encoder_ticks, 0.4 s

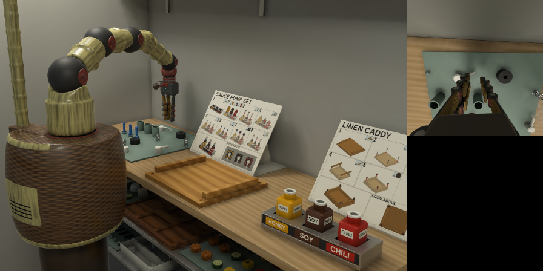R joints -16 65 15 34 0 65 28, 830 225 93, 0 0 -100, -21 -98 0, 26. Torso joints 342. Base. Camera -969 -1260 664, 78 56 -28, 58 -82 0
1871,2789,2222,2440,2050,2785,2365,26,342,0,0,2048

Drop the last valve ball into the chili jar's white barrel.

1869,2797,2217,2433,2048,2790,2368,26,342,5,16,2048
